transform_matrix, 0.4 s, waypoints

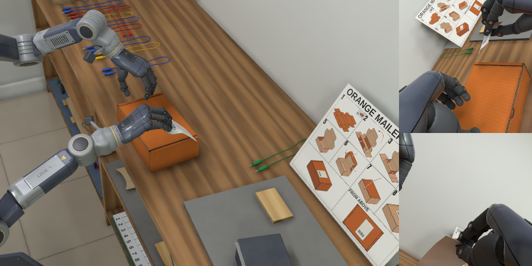R 612 25 991, 87 20 -44, 43 10 90, 0, tips 15 41 124, 22 50 125, 5 53 124, -12 46 120, -27 49 109. L 554 188 972, 7 -3 -100, -90 43 -8, 44, tips 15 -17 124, 21 -76 125, 4 -76 125, -12 -77 122, -28 -78 109. Base. Camera 429 -1085 1925, 19 73 -65, 98 -21 4
right matrix: -0.224 0.432 0.874 0.612 0.975 0.101 0.201 0.025 -0.001 0.896 -0.443 0.991; gripper: 0.000; thumb: 0.015 0.041 0.124; index: 0.022 0.050 0.125; middle: 0.005 0.053 0.124; ring: -0.012 0.046 0.120; little: -0.027 0.049 0.109
left matrix: -0.431 -0.899 0.070 0.554 -0.902 0.430 -0.027 0.188 -0.006 -0.075 -0.997 0.972; gripper: 0.044; thumb: 0.015 -0.017 0.124; index: 0.021 -0.076 0.125; middle: 0.004 -0.076 0.125; ring: -0.012 -0.077 0.122; little: -0.028 -0.078 0.109
base: 0.000 0.000 0.000

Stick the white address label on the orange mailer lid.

right matrix: -0.286 0.421 0.861 0.607 0.958 0.123 0.258 0.134 0.003 0.899 -0.439 0.979; thumb: 0.017 0.058 0.117; index: 0.020 0.037 0.120; middle: 0.005 0.046 0.120
left matrix: -0.516 -0.856 0.042 0.570 -0.857 0.516 -0.018 0.208 -0.006 -0.045 -0.999 0.972; ring: -0.012 -0.078 0.122
